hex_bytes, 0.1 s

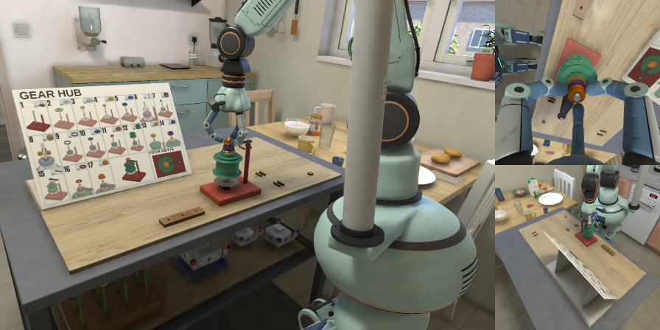R -25 297 855, -1 100 0, -55 -1 83, 31, tips 0 -24 132, 21 12 133, -20 12 133. Base. Camera 466, 3 39 92, 100 -8 0

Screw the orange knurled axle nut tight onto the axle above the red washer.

8008017C0800800800B2A80078B81A88784B836781847831800800800
